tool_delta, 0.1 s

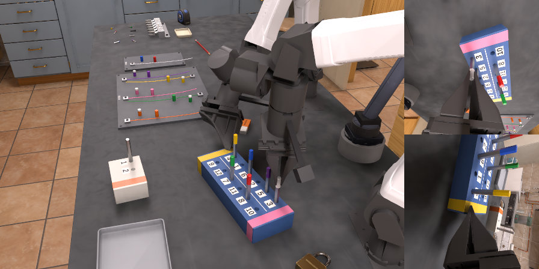R 51 507 707, -36 53 -77, -23 -85 -48, 0. L 131 458 529, 1 99 16, -100 -1 8, 7. Camera 555, -1 56 83, 100 2 0

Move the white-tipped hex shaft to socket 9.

R500500500500500500500 L500500499500500500493
